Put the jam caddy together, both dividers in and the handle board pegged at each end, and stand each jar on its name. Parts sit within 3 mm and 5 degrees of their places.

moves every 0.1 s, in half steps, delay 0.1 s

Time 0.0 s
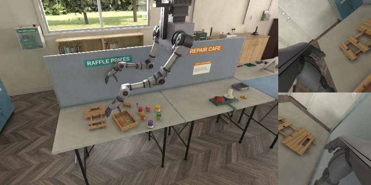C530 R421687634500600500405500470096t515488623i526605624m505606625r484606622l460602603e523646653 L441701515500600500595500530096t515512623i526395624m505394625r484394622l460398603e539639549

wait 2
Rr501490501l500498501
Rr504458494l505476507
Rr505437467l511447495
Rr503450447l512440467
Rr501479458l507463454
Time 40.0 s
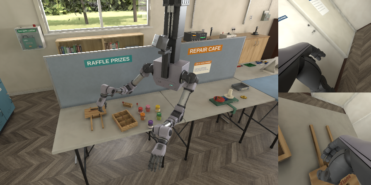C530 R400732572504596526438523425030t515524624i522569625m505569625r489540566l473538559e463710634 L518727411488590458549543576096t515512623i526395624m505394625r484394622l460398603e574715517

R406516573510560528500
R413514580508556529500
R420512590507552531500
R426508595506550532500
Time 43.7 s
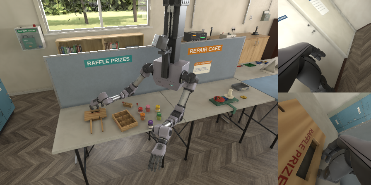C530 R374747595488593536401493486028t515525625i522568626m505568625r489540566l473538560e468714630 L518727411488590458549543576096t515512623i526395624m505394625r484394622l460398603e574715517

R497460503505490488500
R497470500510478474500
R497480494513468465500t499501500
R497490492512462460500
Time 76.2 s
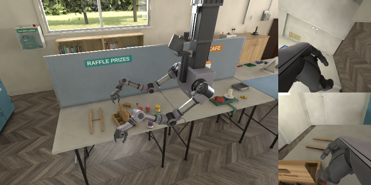C530 R436711578525573437406502465016t515525624i522568626m505544572r489540564l473538558e524701621 L460706442482583447592533521021t515480624i522431626m505457575r489460566l473463560e558708499

R504426425481486509500 Lt500499500i500501500m500499500r500500499l500500499
R514456402479486511500 Lt500496500
R525490393482488511500 Lt501492499i500503499m500499500
R535512391485488508500 Lt500498500i500498500r500500501l500500501
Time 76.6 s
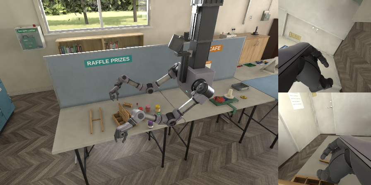C530 R439700559526566430411489457015t515525624i522568626m505543574r489540566l473538559e524701611 L460706442482583447592533521015t515475624i522435625m505456574r489460565l473463559e558708499

R543516393488490508500
R545512403489492506500 Lm500501500
R542512416490494505500
R534510433493496505500
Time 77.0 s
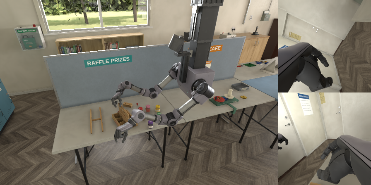C530 R448703537528561426414481452015t515525624i522568626m505543574r489540566l473538559e531706597 L460706442482583447592533521016t515475624i522432625m505457574r489460566l473462560e558708499

R525506449494498503500
R514504470
R505502488499498501500
hold
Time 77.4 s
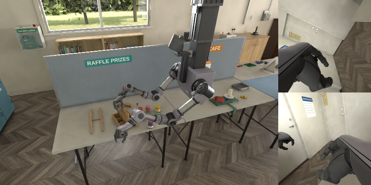C530 R452704530528560425415478451015t515525624i522568626m505543574r489540566l473538559e534708592 L460706442482583447592533521016t515475624i522432625m505457574r489460566l473462560e558708499

hold
hold
R500494500 L500494500
R500482500e500482500 L500482500e500482500
